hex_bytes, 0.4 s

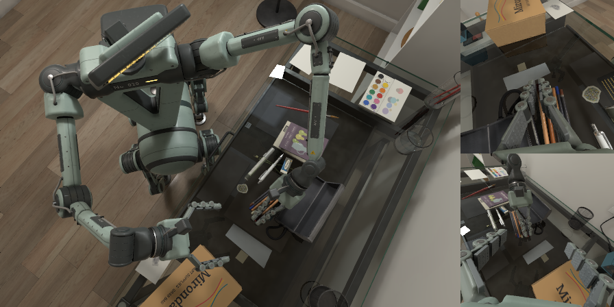R -21 727 30, 81 57 14, 16 0 -99, 116. L 86 878 79, -53 71 -47, -66 0 75, 7. Camera 907, 0 95 31, 100 0 0

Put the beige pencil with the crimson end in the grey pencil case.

80080080080080080000C8106F463D8A0806761FFF
